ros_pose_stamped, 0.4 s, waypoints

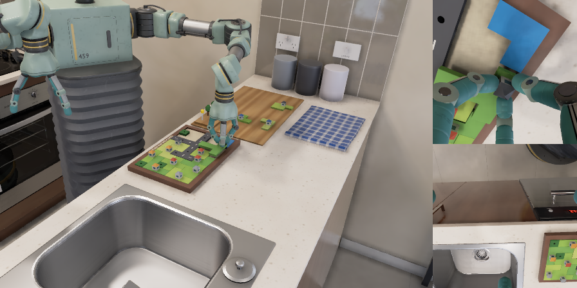R 424 -223 233, 0 0 -100, 0 100 0, 142, tips 0 -82 147, 71 41 147, -71 41 147. L 533 287 50, 1 1 -100, 0 100 1, 16, tips 0 17 146, 13 -8 146, -13 -8 146. Base. Camera 1512 -333 694, -74 45 -49, 50 87 5
right_pose: {position: {x: 0.4241, y: -0.2231, z: 0.2334}, orientation: {x: 0.000, y: -1.000, z: 0.000, w: 0.001}}
right_gripper: {position: 0.1421}
right_thumb: {thumb_x: 0.0000, thumb_y: -0.0818, thumb_z: 0.1467}
right_index: {index_x: 0.0707, index_y: 0.0408, index_z: 0.1467}
right_middle: {middle_x: -0.0707, middle_y: 0.0408, middle_z: 0.1467}
left_pose: {position: {x: 0.5333, y: 0.2865, z: 0.0496}, orientation: {x: -0.001, y: 1.000, z: 0.006, w: 0.007}}
left_gripper: {position: 0.0159}
left_thumb: {thumb_x: 0.0000, thumb_y: 0.0171, thumb_z: 0.1465}
left_index: {index_x: 0.0134, index_y: -0.0079, index_z: 0.1456}
left_middle: {middle_x: -0.0129, middle_y: -0.0079, middle_z: 0.1464}
base: {forward: 0.0000, left: 0.0000, turn_left: 0.000}

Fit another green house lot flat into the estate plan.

right_pose: {position: {x: 0.4240, y: -0.2233, z: 0.2334}, orientation: {x: 0.000, y: -1.000, z: 0.000, w: 0.001}}
left_pose: {position: {x: 0.5332, y: 0.2874, z: 0.0449}, orientation: {x: 0.004, y: 1.000, z: 0.002, w: 0.013}}
left_gripper: {position: 0.0010}
left_thumb: {thumb_x: 0.0000, thumb_y: 0.0138, thumb_z: 0.1452}
left_index: {index_x: 0.0105, index_y: -0.0066, index_z: 0.1444}
left_middle: {middle_x: -0.0098, middle_y: -0.0050, middle_z: 0.1448}
base: {forward: 0.0000, left: 0.0001, turn_left: 0.000}
